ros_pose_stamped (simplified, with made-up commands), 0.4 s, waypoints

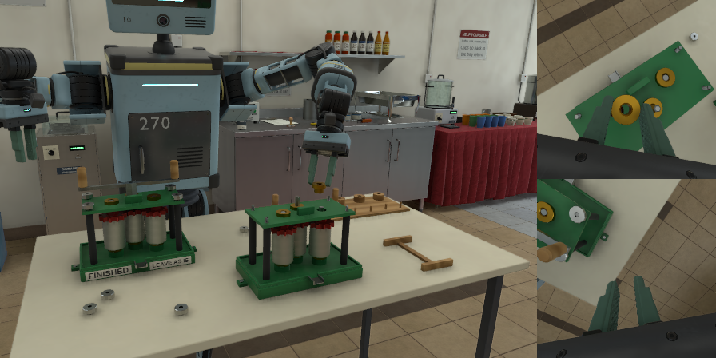R 348 -392 317, 0 0 -100, 70 -71 0, 20. L 585 263 254, 34 -37 -87, -73 -68 0, 34. Base. Camera 1473 -272 540, -88 39 -27, 40 91 1
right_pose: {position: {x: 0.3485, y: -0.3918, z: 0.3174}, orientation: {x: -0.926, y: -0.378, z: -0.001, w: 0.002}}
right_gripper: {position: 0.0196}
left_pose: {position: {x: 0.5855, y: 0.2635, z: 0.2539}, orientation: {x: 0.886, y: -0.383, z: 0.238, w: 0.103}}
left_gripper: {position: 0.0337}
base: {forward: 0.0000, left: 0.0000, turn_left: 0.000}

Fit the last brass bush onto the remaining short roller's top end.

right_pose: {position: {x: 0.3486, y: -0.3921, z: 0.3175}, orientation: {x: -0.926, y: -0.378, z: -0.001, w: 0.002}}
left_pose: {position: {x: 0.5874, y: 0.2724, z: 0.2249}, orientation: {x: 0.890, y: -0.375, z: 0.238, w: 0.099}}
left_gripper: {position: 0.0237}
base: {forward: -0.0001, left: 0.0001, turn_left: 0.000}
